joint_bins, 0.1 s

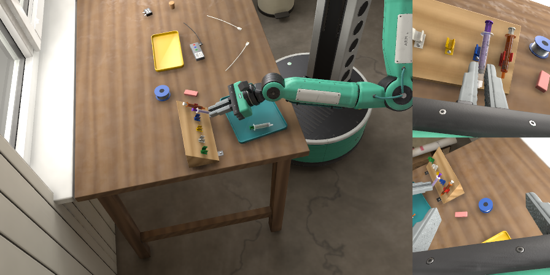R joints 37 39 -7 126 -121 93 7, 581 -257 331, 66 41 -63, 55 -83 4, 110. L joints 31 31 -52 102 -159 31 31, 661 42 63, 72 -58 -38, -58 -81 12, 9. Torso joints 588. Camera 1179 691 1117, -34 -46 -82, -71 69 -10

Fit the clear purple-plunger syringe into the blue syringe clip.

128 128 128 128 128 128 128 255 130 127 127 124 135 125 122 15 128
